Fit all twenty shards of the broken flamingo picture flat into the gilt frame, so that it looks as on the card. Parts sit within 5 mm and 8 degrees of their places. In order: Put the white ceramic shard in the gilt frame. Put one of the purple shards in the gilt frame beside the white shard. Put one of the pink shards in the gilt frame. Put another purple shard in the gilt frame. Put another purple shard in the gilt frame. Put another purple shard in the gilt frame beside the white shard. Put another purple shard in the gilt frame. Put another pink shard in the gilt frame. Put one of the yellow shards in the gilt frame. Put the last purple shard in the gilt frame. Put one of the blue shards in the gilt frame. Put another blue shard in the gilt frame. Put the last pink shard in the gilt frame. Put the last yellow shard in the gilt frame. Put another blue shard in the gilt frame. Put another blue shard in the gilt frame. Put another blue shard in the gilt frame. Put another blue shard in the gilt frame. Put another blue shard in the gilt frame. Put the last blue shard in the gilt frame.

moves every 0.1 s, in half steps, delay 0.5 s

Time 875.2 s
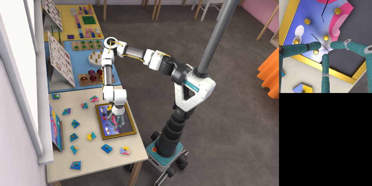C546 R511819471500600501596500527021t500483699i515509699m486509699e490718548

R538520421
R526522449
R516518471
hold
R505502495
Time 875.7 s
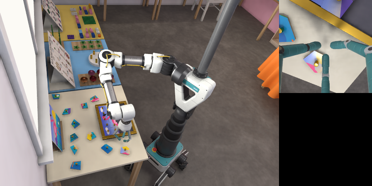C546 R523819443500600501596500528021t500483699i515509699m486509699e486719515

hold
hold
hold
R502506501
R502516501
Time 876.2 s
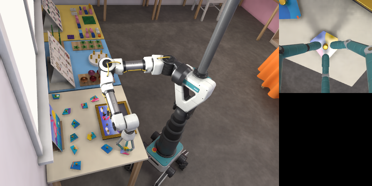C546 R529823429500600500596500528021t500483699i515509699m486509699e488722502

R502522501
R502522501t500502500i499499500m502499500
R502516501t500504500i497498500m503498500
R502510501m503498500
Rt500504500i497498500m503498500
Rt500504500i497498500m503498500
Ri497498500m503498500
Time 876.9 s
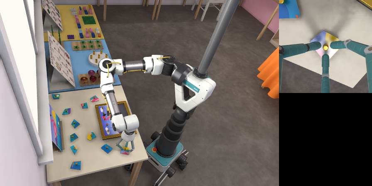C546 R529825429500600500596500528021t500483699i515509699m486509699e488723502

Rt500504500i497498500m499500500
Rt500501500i499500500m501499500
Rt500504499i495497498m506496498
R504490499t500505498i493496497m509495497
R504474499
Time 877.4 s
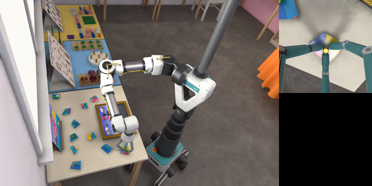C546 R529828429500600500596500528012t500489699i511506699m489506699e488724502

R501458502t500506498
R497448512
R490448528500498500500t500505498
R482456551500494500500
R471466577500492500500e487474594
R461480606502488501500
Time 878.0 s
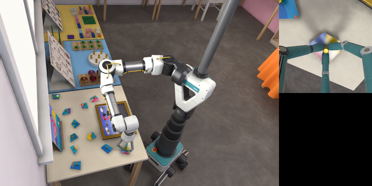C546 R529826428500600500596500528009t500490699i510506699m491506699e488724502

R454490624502488501500
R449496633502486501500
R448498637502486501500
R446498637502486501500
R449498635502486501500
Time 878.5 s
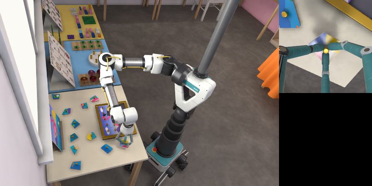C546 R525817437500600499595500531008t500491699i510506699m491506699e487719511

R449496635500486500500
R449498635500486500500
R448498637500486500500
R452498626502486501500
R459496607502488501500
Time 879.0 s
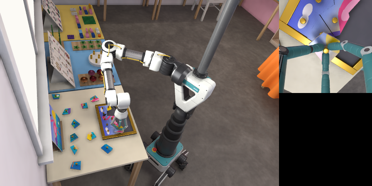C546 R515817465500600500591500540008t500491699i510506699m491506699e488718542

R470500579
R482508551501496502500
R490520528
R496528514501498502500
R500526506
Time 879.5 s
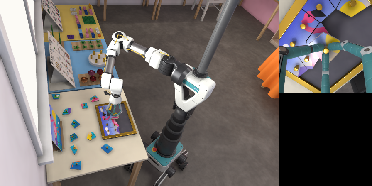C546 R504817492501600499587500549008t500491699i510506699m491506699e503721576

R504516501
hold
R502500499
hold
hold
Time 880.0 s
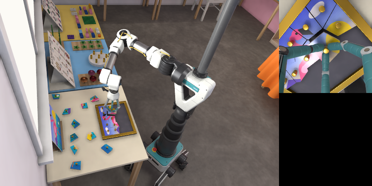C546 R500820501500600500586500552008t500491699i510506699m491506699e511722586

R502498499
R501500496
R501502496
R501506498
R502512501
R502514501
R501512498
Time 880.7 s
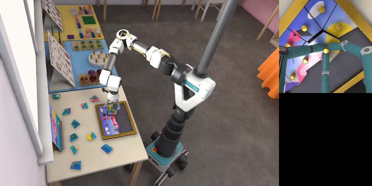C546 R500822501500600500585500552008t500491699i510506699m491506699e510722585

R497508497
hold
Rt500503499i494497498m506496498
Rt500501500i498499500m502499500
R502496501t500499500i501500500m499500500
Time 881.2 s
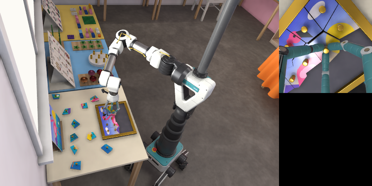C546 R500824501500600500585500552008t500491699i510506699m491506699e509722584

Rt500499500i501501500m499501500
Rt500498500i502501500m498501500
R502496499
hold
Rt500498500
hold
R502488501t500495500i503502500m497502500
R502474501
R498462499500502500500
